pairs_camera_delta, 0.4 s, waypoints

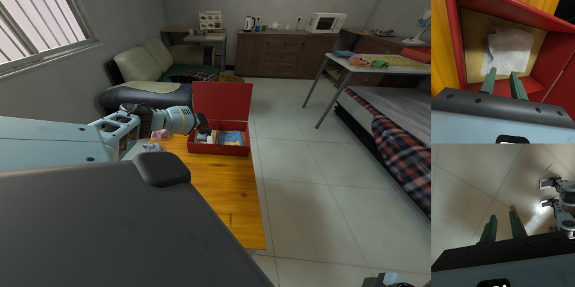R 378 413 374, -1 70 71, -78 44 -45, 27. L -63 -36 910, 7 35 94, 14 -93 33, 30. Base. Head 50 45. Camera 1234, 0 -71 -71

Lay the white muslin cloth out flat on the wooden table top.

R: position x=+0 y=+1 z=+1 | L: position x=-2 y=-31 z=-40 rotation rx=-0.1 ry=-0.1 rz=+0.0 | base forward=+0 left=+0 turn_left=+0.0
